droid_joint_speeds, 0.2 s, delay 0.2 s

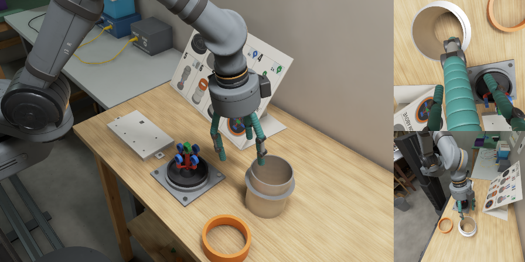R joints 62 -26 26 105 -14 44 16, 472 -386 1011, 16 -14 -98, -87 -49 -7, 89. Torso joints 804. Base. Camera 6 -742 1575, 50 56 -66, 75 -66 1

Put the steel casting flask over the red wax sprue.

[-0.21, 0.39, 0.69, -1.31, -0.32, 1.19, -0.60, 0.00, 0.000, 0.000, 0.000, 0.00]
